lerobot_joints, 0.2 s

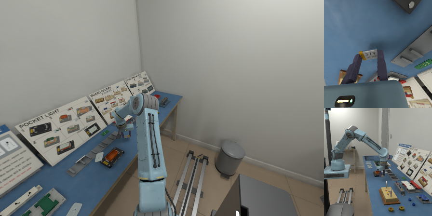R joints 60 52 37 89 -53 61 21, 517 -351 53, 0 0 -100, 74 67 0, 39. Torso joints 480. Base. Camera -21 104 691, 38 -76 -52, -90 -44 0
{"j1.pos": 59.6, "j2.pos": 51.7, "j3.pos": 36.9, "j4.pos": 88.6, "j5.pos": -53.3, "j6.pos": 61.0, "j7.pos": 21.4, "grip.pos": 54, "t1.pos": 480.4, "forward.pos": 0.0, "left.pos": 0.0, "turn_left.pos": 0.0}

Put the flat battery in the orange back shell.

{"j1.pos": 57.1, "j2.pos": 48.7, "j3.pos": 34.2, "j4.pos": 90.4, "j5.pos": -48.7, "j6.pos": 60.1, "j7.pos": 37.1, "grip.pos": 40, "t1.pos": 480.3, "forward.pos": 0.0, "left.pos": 0.3, "turn_left.pos": 0.0}
